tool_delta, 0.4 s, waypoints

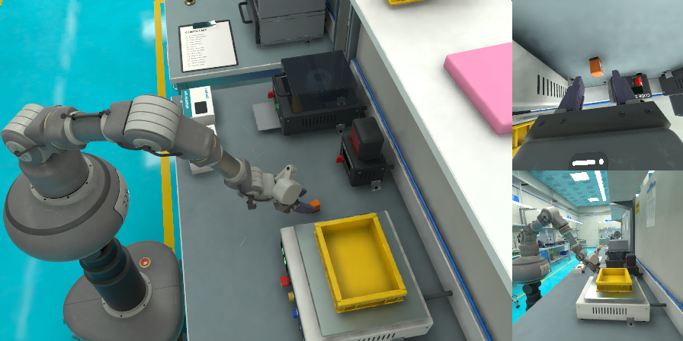R 86 1081 741, 67 71 21, -30 0 96, 52. Camera 1141, -4 78 62, 100 5 0

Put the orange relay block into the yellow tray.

R505499549497500497500
